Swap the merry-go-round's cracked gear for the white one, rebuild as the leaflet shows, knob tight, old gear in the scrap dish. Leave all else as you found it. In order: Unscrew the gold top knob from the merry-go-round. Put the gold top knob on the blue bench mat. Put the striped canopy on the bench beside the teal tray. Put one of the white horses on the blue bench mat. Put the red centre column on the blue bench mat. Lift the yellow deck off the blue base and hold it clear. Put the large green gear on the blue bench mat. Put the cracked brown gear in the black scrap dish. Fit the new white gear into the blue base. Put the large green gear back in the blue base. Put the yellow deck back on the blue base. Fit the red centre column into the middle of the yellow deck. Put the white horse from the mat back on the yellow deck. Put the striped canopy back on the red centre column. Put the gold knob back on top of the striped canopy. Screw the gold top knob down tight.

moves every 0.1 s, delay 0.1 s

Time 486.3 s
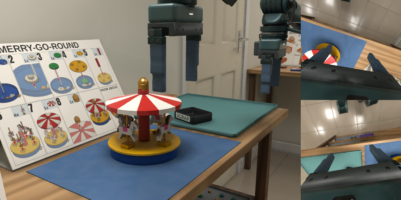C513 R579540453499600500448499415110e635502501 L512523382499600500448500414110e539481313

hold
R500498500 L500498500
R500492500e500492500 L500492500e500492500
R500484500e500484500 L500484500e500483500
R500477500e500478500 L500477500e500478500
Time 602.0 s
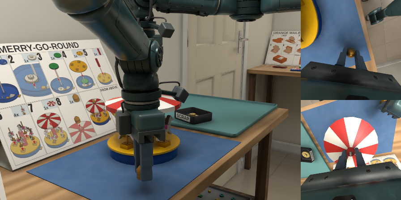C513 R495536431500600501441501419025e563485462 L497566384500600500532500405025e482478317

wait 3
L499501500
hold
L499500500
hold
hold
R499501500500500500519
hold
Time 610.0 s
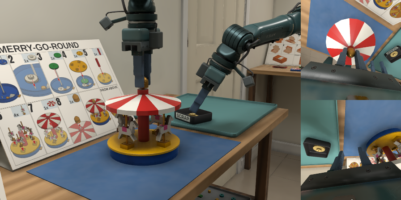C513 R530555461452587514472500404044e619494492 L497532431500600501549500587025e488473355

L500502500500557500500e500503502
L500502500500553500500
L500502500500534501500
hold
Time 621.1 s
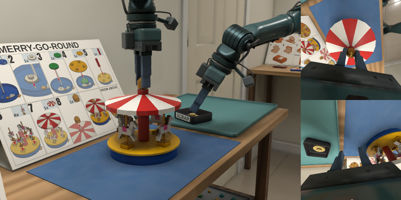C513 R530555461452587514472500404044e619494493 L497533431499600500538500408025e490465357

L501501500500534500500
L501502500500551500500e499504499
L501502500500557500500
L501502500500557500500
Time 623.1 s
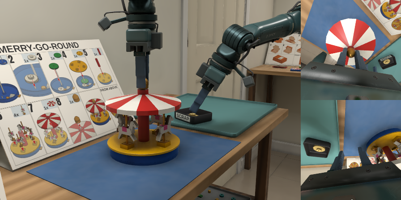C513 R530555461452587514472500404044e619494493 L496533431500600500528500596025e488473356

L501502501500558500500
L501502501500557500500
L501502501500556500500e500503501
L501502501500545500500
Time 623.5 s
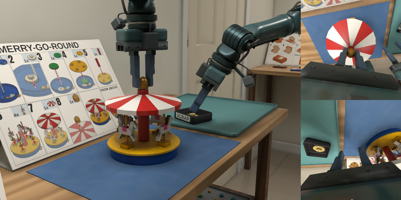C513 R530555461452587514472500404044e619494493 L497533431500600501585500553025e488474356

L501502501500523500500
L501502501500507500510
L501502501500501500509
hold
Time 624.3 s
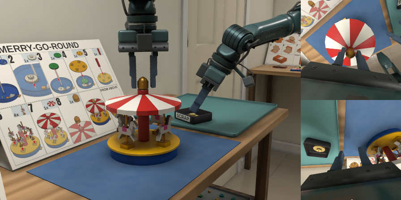C513 R530555462452587514472500404044e619494493 L497533432500600500599500515034e488475356

L499499499500465500500e500497500
L500498499500449500500
L500498500500444500500e501493501
L500499500500444500500
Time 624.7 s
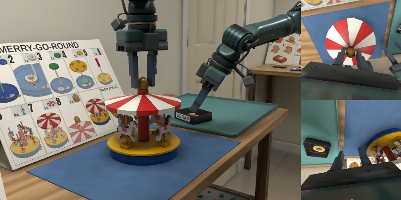C513 R530555461452587514472500404044e619494493 L497533431500600500578500562034e488474356

L500500500500443500500
L500500500500443500500
L500500500500444500500e501495501
L500500500500443500500
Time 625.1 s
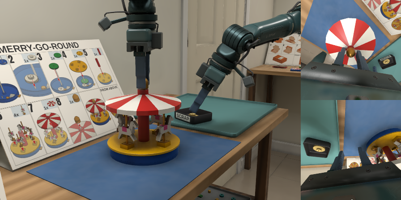C513 R530555461452587514472500404044e619494493 L497533431500600501508500600034e488473356

L500500500500442500500
L500500500500443500500
L500500500500443500500e501495501
L500500500500444500500
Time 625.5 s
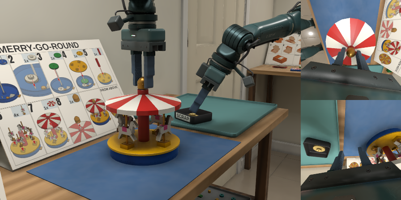C513 R530555461452587514472500404044e619494493 L497533431499600500431499573034e489472356

L500500500500443500500
L500501500500443500500e501496500
L500500500501442500500
L500499500501443500500
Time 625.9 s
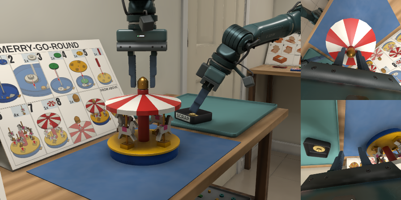C513 R530555461452587514472500404044e619494493 L497533431499600500400499499034e489470356

L500500500500444499500e501495500
L500500500500444499500
L500500500500443500500
L500500500500443500500e501495500
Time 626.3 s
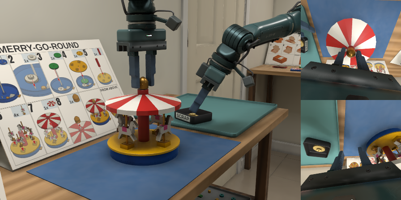C513 R530555461452587514472500404044e619494493 L497533431500600500433500426034e489468356

L500500500500443500500
L500500500500443500500e502492501
L501500500500443500500
L500500500500454500500
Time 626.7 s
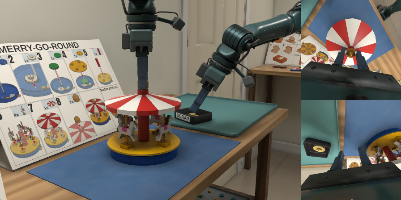C513 R530555461452587514472500404044e619494493 L497533431499600500509500400034e490466357

L500500500500477500500
hold
hold
hold
hold
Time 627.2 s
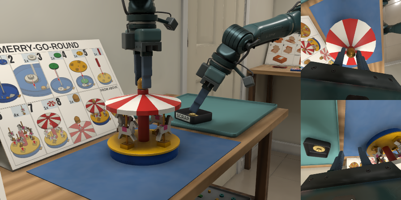C513 R530555461452587514472500404044e619494493 L497533431499600500538500408034e490465357

L499500500500500500466
hold
hold
L500500500
L500500500500504500500
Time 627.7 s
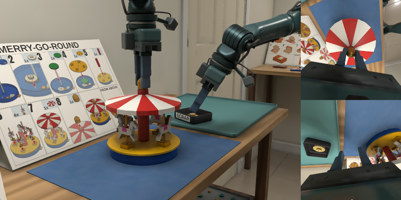C513 R530555461452587514472500404044e619494493 L497533431499600500538500408025e490465357

L500501500500523500500
L500502500500543500500e499504499
L500502500500554500500
L500503500500558500500e499504500
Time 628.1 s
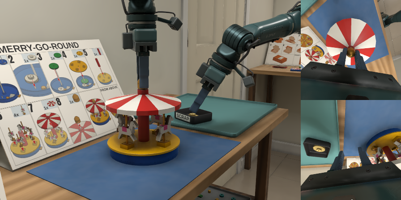C513 R530555461452587514472500404044e619494493 L497533431499600500509500400025e490466356

L500503500500558500500
L500503500500556500500
L500503500500556500500
L500503500500558500500e499505500
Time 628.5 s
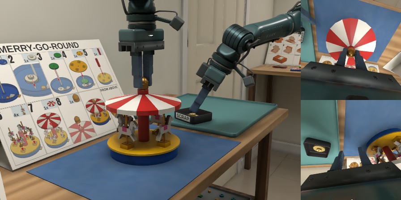C513 R530555461452587514472500404044e619494493 L497533431499600501433500426025e489468356

L500503500499558500500
L500503500499557500500
L500503500500556500500e499505499
L500503500500557500500
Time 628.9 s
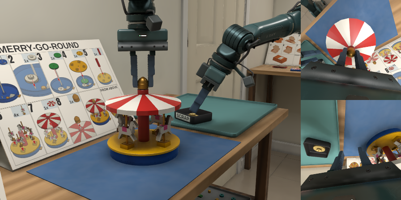C513 R530555461452587514472500404044e619494493 L497533431500600500400500500025e489470356

L500503500500558500500e500502501
L500503500500558500500
L500503500500557501500
L500503500500557501500
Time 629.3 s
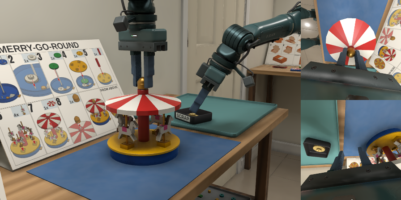C513 R530555461452587514472500404044e619494493 L497533431500600501432500574025e489471356

L500503500500557500500e500502502
L500503500500557500500
L500503500500557500500
L500503501500557500500
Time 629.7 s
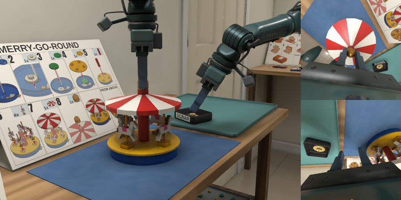C513 R530554461452587514472500404044e619494493 L497533431500600500508500600025e488472356

L500503501500557500500e500502500
L500503501500558500500
L500503501500557501500
L500503500500554500500e500502501
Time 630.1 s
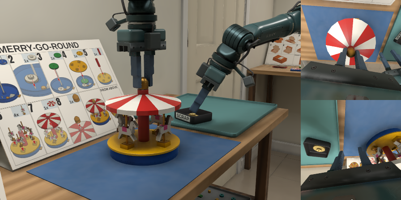C513 R530555461452587514472500404044e619494493 L497533431500600500578500562025e488474356

L500503501500535500500
L500502501500514500510
L500502501500502500509
hold
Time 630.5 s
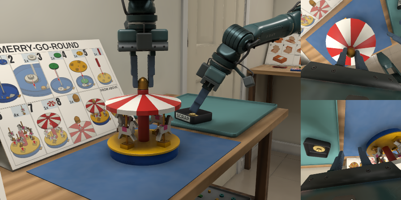C513 R530555461452587514472500404044e619494493 L497533431500600500599500515025e488474356

L500501500
L500500499500496500500
L500499500500477500500
L500498500500457500500
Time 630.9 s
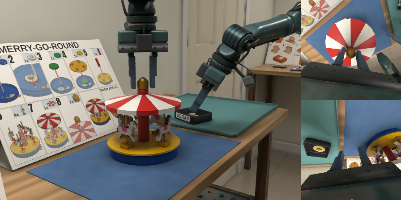C513 R530555461452587514472500404044e619494493 L497533431500600500599500516034e488474356

L500498500500446500500e500497499
L500500500500444500500
L500500500500444500500e501495501
L500500500500443500500
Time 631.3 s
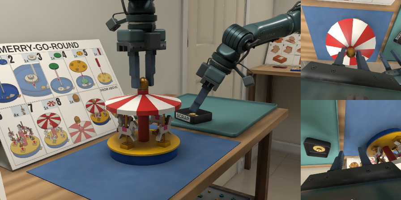C513 R530555461452587514472500404044e619493493 L496533431500600500564500576034e488474356

L500499500500444500500
L500500500500444500500e500498499
L500501500500443500500
L500500500500443500500e501494501
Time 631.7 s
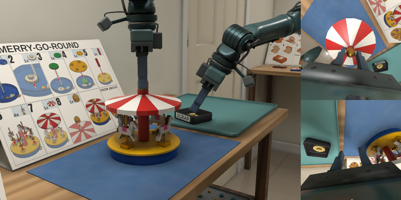C513 R530555461452587514472500404044e619494493 L496533431500600500488500599034e489473356

L501500500500443500500
L500499500500444500500
L500501500500444500500e501497501
L500500500500444500500
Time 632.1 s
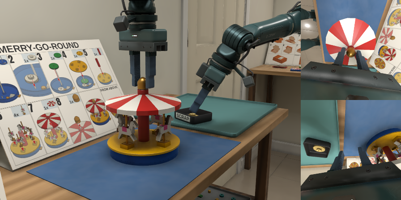C513 R530555461452587514472500404044e619494493 L497533431500600500419499559034e489471356

L500500500500443500500
L500500500501443500500e500496499
L500500500501443500500
L500500500500443500500e501494499
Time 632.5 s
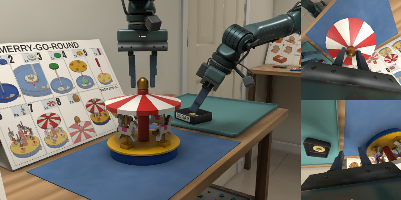C513 R530555461452587514472500404044e619494493 L497533431499600500402499482034e489470356

L500500500500443499500
L500500500500444499500e502493502
L500500500500444500500
L500500500500443500500
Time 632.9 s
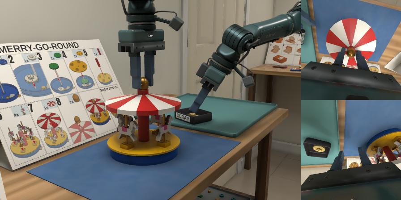C513 R530555461452587514472500404044e619494493 L497533431500600500446500416034e490467356

L500500500500444500500
L499500500500443500500e502492500
L500500500500444500500
L500499500500444500500
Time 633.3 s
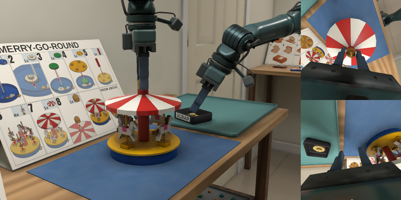C513 R530555461452587514472500404044e619494493 L496533431500600500525500403034e490465357

L500500499500444500500
L500500500501447500500e502492500
L500500500501465500500
L500500500500487500500
